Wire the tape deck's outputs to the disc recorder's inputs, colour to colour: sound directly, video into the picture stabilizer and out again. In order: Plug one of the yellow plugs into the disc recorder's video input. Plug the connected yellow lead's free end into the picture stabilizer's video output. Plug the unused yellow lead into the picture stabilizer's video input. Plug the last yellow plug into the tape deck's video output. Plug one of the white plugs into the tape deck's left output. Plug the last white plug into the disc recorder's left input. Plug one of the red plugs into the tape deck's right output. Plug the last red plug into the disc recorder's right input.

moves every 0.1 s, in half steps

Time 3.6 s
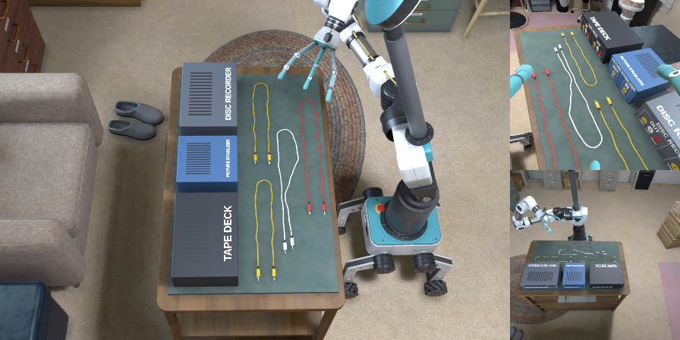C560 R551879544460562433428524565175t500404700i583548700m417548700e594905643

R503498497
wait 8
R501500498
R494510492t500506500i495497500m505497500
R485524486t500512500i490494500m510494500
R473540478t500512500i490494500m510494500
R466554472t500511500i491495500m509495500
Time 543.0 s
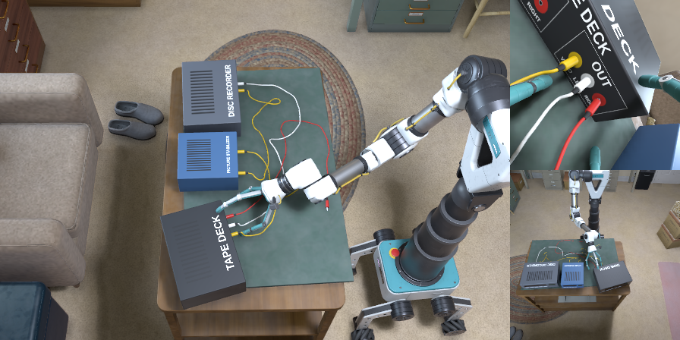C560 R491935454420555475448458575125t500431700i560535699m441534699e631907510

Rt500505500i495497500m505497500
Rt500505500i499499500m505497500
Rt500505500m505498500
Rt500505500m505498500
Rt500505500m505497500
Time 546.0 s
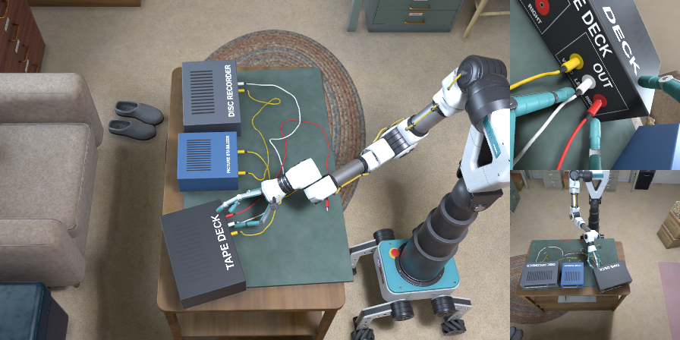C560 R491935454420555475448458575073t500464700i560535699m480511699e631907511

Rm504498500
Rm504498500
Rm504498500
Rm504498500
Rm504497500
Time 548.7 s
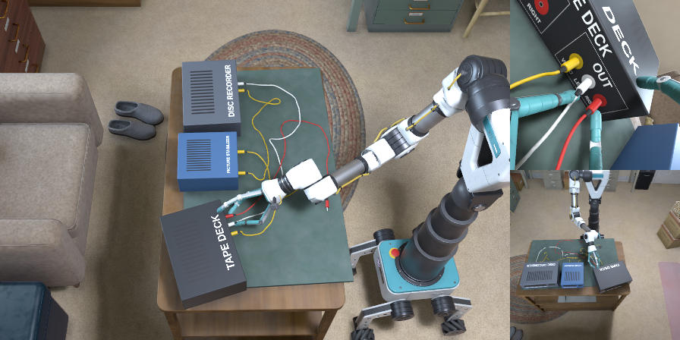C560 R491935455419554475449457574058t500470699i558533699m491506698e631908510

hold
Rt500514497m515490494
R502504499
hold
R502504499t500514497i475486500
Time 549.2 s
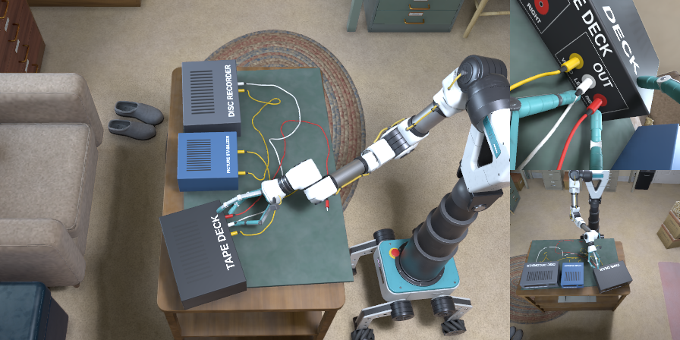C560 R491935454419554475449457574058t500471699i558533699m492506698e631908510

hold
hold
hold
hold
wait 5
R499504504506496500500t500516496i471484499m517488492
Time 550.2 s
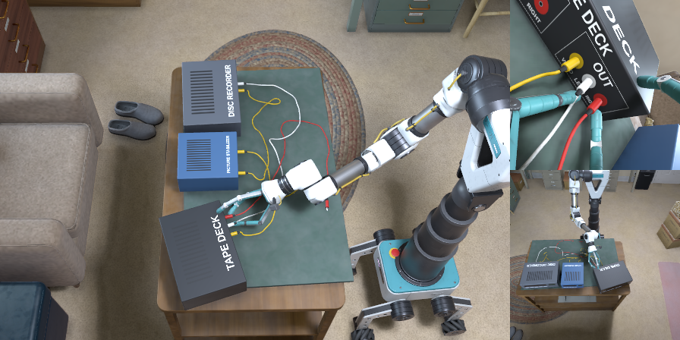C560 R491935454419554475449457575058t500472699i559533699m492506698e631908510

R494504507512492503500m518488492
R491504512517488507500t500516496i470483499
R489504511516488509500t500516496
R491506510513490506500t500515496m518490492
Rt500515496m518491492
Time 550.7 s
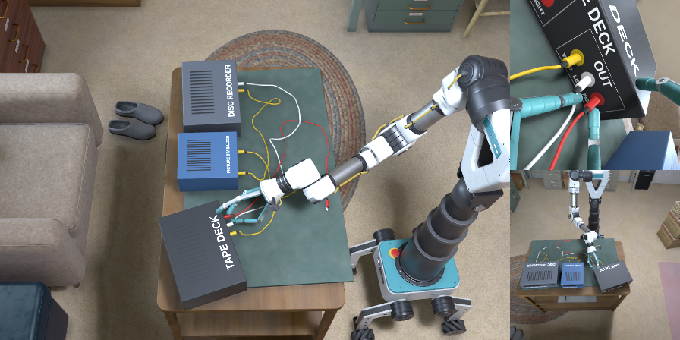C560 R489935455418552475447450568052t500475698i555534700m493502697e629907513

R498506506i473482498
Ri473482498
hold
hold
hold
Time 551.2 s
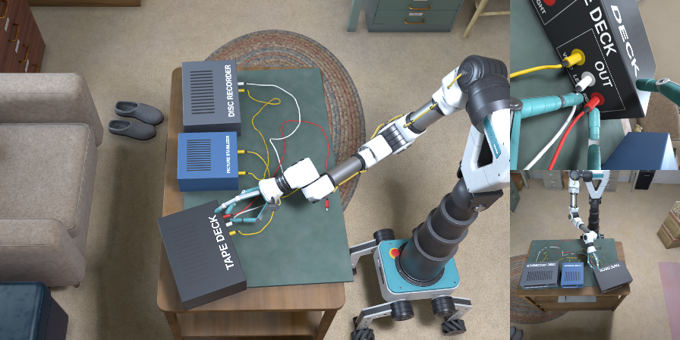C560 R489935455418552474446448566051t500476697i555534700m494502697e629906514

Rm518491492
hold
hold
hold
hold
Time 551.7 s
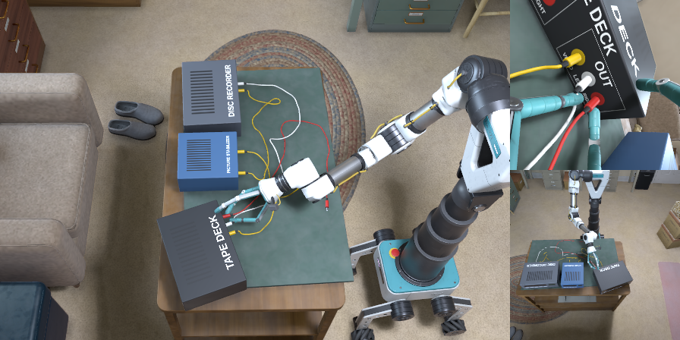C560 R488935455418552474446448566051t500476697i555534700m494502697e629906514

hold
hold
hold
hold
hold
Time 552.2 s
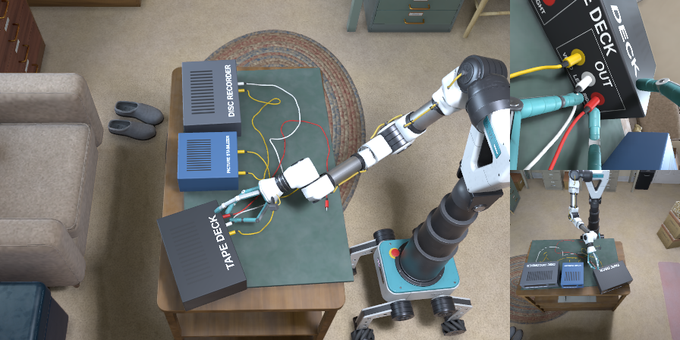C560 R488935455418552474446448566051t500476697i555534700m494503697e629906514

Ri473481498
hold
hold
hold
hold
hold
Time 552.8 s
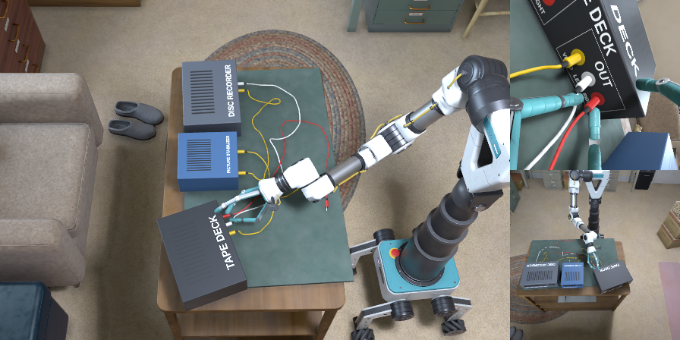C560 R488935455418552474446448566051t500476697i555534700m494503697e629906514

hold
hold
hold
hold
hold
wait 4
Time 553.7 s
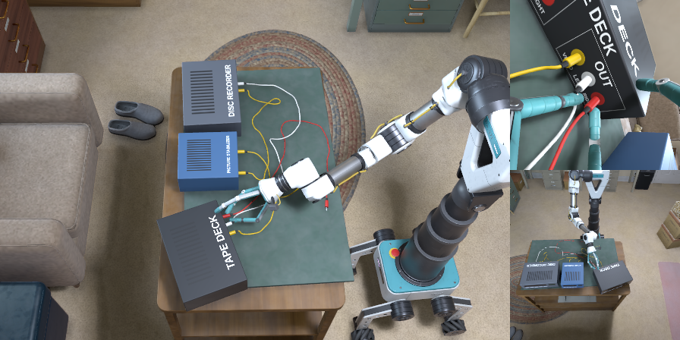C560 R488935455418552474446448566050t500476697i555534700m494503697e629906514

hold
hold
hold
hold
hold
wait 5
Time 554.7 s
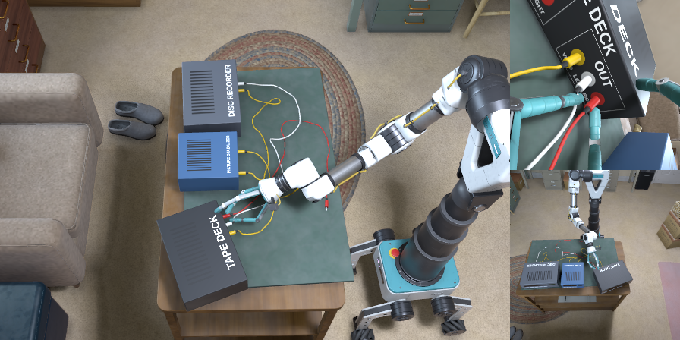C560 R488935455418552474446448566050t500476697i555534700m494503697e629906514

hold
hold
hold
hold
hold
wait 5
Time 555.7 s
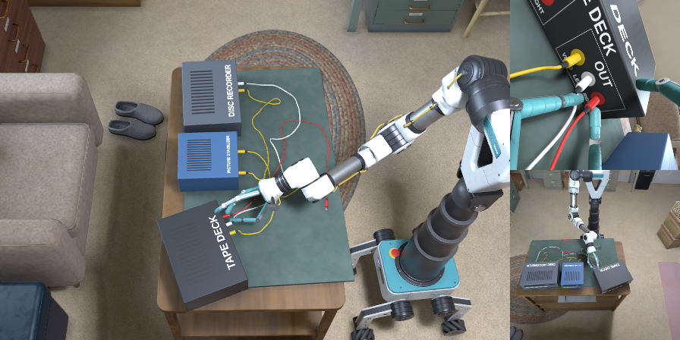C560 R488935455418552474446448566050t500476697i555534700m494503697e629906514

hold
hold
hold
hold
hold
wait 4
